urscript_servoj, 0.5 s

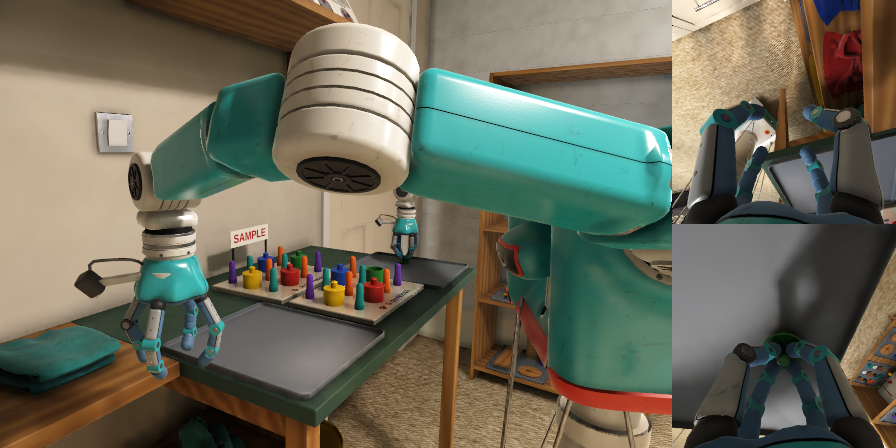R joints 53 98 -81 68 -65 65 -58, 352 -709 27, 1 0 -100, -81 -58 -1, 11, tips 0 -14 123, 13 0 124, 0 11 124, -12 0 123. L joints 100 48 -100 71 -69 76 45, 575 244 112, 0 0 -100, 99 13 0, 60, tips 0 37 123, 37 0 123, 0 -37 123, -37 0 123. Torso joints 378. Base. Camera 274 709 363, 21 -96 -16, -98 -21 1
servoj([0.9302, 1.7169, -1.4084, 1.1937, -1.1390, 1.1424, -1.0165]) # right
rq_move(232) # right
set_thumb([0.000, -0.014, 0.123]) # right
set_index([0.013, 0.000, 0.124]) # right
set_middle([0.000, 0.011, 0.124]) # right
set_ring([-0.012, 0.000, 0.123]) # right
servoj([1.7518, 0.8449, -1.7467, 1.2348, -1.1981, 1.3199, 0.7875]) # left
rq_move(134) # left
set_thumb([0.000, 0.037, 0.123]) # left
set_index([0.037, 0.000, 0.123]) # left
set_middle([0.000, -0.037, 0.123]) # left
set_ring([-0.037, 0.000, 0.123]) # left
set_torso([0.378])
set_base([0.000, 0.000, 0.0000])

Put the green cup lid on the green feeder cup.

servoj([1.0114, 1.7952, -1.3501, 1.4664, -1.2482, 1.2001, -0.7609]) # right
rq_move(255) # right
set_thumb([0.000, 0.004, 0.113]) # right
set_index([-0.012, 0.000, 0.108]) # right
set_middle([0.000, -0.012, 0.109]) # right
set_ring([0.010, 0.000, 0.110]) # right
